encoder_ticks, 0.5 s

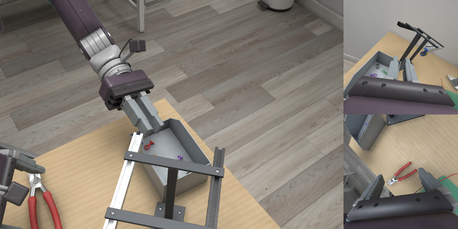R joints 17 29 4 104 36 43 122, 495 -229 934, 21 35 -91, 28 -92 -29, 94. L joints -11 21 60 63 -35 -46 -144, 633 -19 945, 78 -58 -22, -52 -81 27, 18. Torso joints 635. Camera 784 -414 1481, -18 62 -76, 94 33 5
2242,2376,2095,3227,2457,2536,3438,94,1922,2285,2736,2768,1647,1520,409,18,635

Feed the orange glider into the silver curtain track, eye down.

2242,2388,2072,3240,2459,2533,3436,94,1827,2268,2728,2587,1808,2170,438,18,635
